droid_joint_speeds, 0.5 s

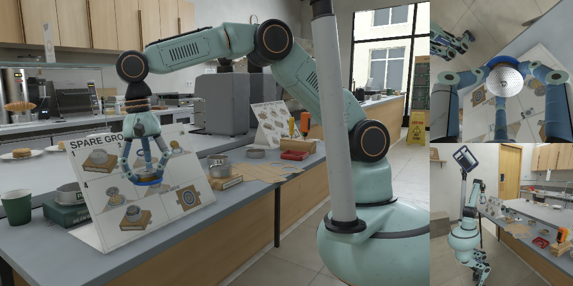R joints -65 34 67 -5 79 36, 237 521 189, -8 -5 -100, 87 49 -9, 54, tips 0 -28 144, 34 18 147, -34 18 147. Torso joints 244. Base. Camera -426 873 400, 75 -64 -19, -65 -76 -3

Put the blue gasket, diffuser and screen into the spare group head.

[0.00, 0.00, 0.00, 0.00, 0.00, 0.00, 0.72, 0.000, 0.000, 0.000, 0.000, 0.000, 0.000, 0.000, 0.000, 0.000, 0.000, 0.005, -0.044, 0.000]
